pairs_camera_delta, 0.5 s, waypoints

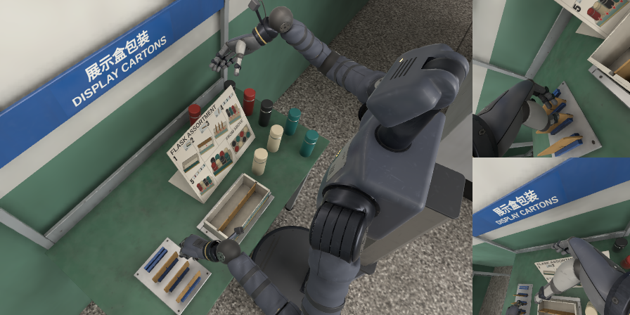R -38 -281 975, -47 88 3, -67 -38 64, 96, tips 15 -12 123, 21 106 124, 4 106 125, -13 107 122, -28 104 102. L -156 339 1075, -31 66 68, 78 59 -22, 14, tips 15 -32 124, 24 -62 125, 6 -62 125, -10 -40 66, -22 -39 60. Base. Camera 2024, 4 -53 -85

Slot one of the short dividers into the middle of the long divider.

R: position x=+0 y=+0 z=+0 | L: position x=-36 y=+39 z=-21 rotation rx=-4.7 ry=-3.1 rz=+1.9 thumb thumb_x=+0 thumb_y=+0 thumb_z=+0 index index_x=+0 index_y=+0 index_z=+0 middle middle_x=+0 middle_y=+1 middle_z=+0 ring ring_x=+0 ring_y=+0 ring_z=-1 little little_x=+1 little_y=+0 little_z=+0 | base forward=+0 left=+0 turn_left=+0.0
